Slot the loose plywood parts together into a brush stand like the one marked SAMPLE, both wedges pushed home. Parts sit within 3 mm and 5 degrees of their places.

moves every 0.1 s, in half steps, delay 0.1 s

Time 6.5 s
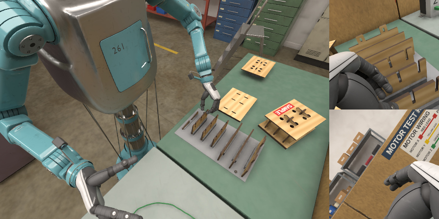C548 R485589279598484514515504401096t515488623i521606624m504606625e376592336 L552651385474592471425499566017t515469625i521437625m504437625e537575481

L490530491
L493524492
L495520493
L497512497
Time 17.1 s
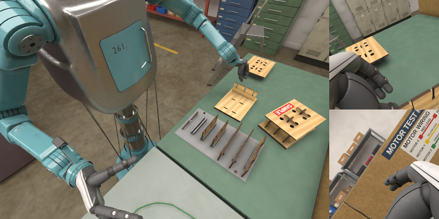C548 R485589279598484514515504401096t515488623i521606624m504606625e376592336 L614641438528592474428502431017t515469624i521437625m504437625e539570485

L481480419503560514500e512484497
L474496407503566514500e513492489
L464500403501568513500e515494483
L450500401498570512500
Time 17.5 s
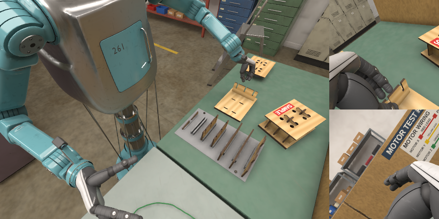C548 R485589279598484514515504401096t515488623i521606624m504606625e376593336 L610634423509595469407497463017t515469624i521437625m504437625e541566486

L439500400496570510500
L426500400494568507500
L414500403493566503500
L404500409491562499500
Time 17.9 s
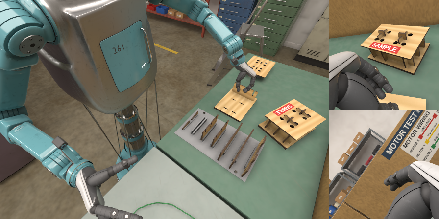C548 R485589279598484514514504401096t515488623i521606624m504606625e376593336 L599634404489594468401490507017t515469624i521437625m504437625e544566481

L398500416488558498500e504506483
L392502422490554496500e502508484
L395506432491548493500e499516481
L427534456493532494500e494526481
